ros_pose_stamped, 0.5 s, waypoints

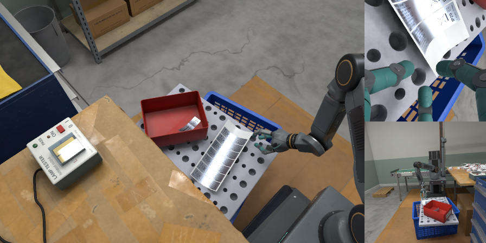R 471 -174 450, 71 17 -69, 54 -76 36, 30, tips 0 -23 146, 20 12 147, -20 11 147. Camera 313 415 1470, 38 -34 -86, -68 -73 0
pose: {position: {x: 0.4710, y: -0.1743, z: 0.4501}, orientation: {x: 0.853, y: 0.339, z: 0.392, w: 0.055}}
gripper: {position: 0.0298}
thumb: {thumb_x: 0.0000, thumb_y: -0.0230, thumb_z: 0.1464}
index: {index_x: 0.0197, index_y: 0.0115, index_z: 0.1466}
middle: {middle_x: -0.0198, middle_y: 0.0112, middle_z: 0.1466}

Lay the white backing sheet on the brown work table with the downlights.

pose: {position: {x: 0.5021, y: -0.1800, z: 0.4219}, orientation: {x: 0.843, y: 0.336, z: 0.416, w: 0.060}}
gripper: {position: 0.0300}
thumb: {thumb_x: 0.0000, thumb_y: -0.0236, thumb_z: 0.1472}
index: {index_x: 0.0198, index_y: 0.0115, index_z: 0.1465}
middle: {middle_x: -0.0200, middle_y: 0.0112, middle_z: 0.1466}
